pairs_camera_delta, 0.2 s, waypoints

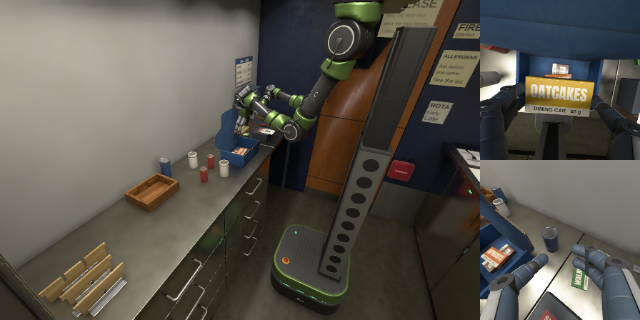R 57 -321 1530, -80 57 18, -20 -54 82, 35, tips 0 -27 146, 12 26 146, -12 26 147. L 15 -191 1307, -17 80 57, 45 -45 77, 94, tips 0 54 145, 12 -57 147, -12 -57 147. Base. Camera 1580, 2 -86 -51

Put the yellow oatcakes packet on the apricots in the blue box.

R: position x=+0 y=-14 z=-8 thumb thumb_x=+0 thumb_y=+0 thumb_z=+0 index index_x=+0 index_y=+0 index_z=+0 middle middle_x=+0 middle_y=+0 middle_z=+0 | L: position x=+0 y=-15 z=-9 grip=-15 thumb thumb_x=+0 thumb_y=-10 thumb_z=+0 index index_x=+0 index_y=+9 index_z=+1 middle middle_x=+0 middle_y=+9 middle_z=+1 | base forward=+0 left=+0 turn_left=+0.0
